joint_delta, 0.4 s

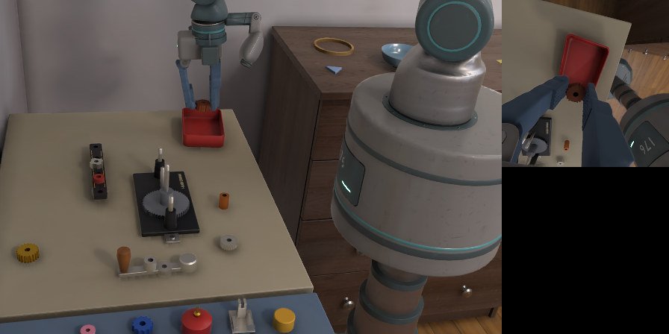R joints 23 34 123 -2 28 -111, 420 -168 82, -8 1 -100, -100 0 8, 29. Torso joints 257. Base. Camera 523 991 652, -15 -84 -52, -99 11 10

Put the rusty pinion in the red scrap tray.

R531532496474471501482 B500500500
